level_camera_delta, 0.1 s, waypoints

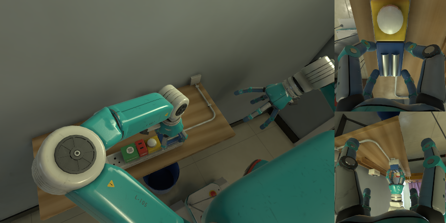R 295 564 359, -61 79 -6, -49 -43 -75, 126, tips 0 -73 123, 72 0 123, 0 72 123, -72 0 123. L 22 649 298, 0 100 -1, -94 0 35, 69, tips 0 41 123, 41 0 123, 0 -41 123, -41 0 123. Base. Camera 1551, 2 85 52, 100 -2 0

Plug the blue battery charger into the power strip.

R500500500501499499500m500500500 L495460508500501500516t500507500i509500500m500491500r492500500 B500500500
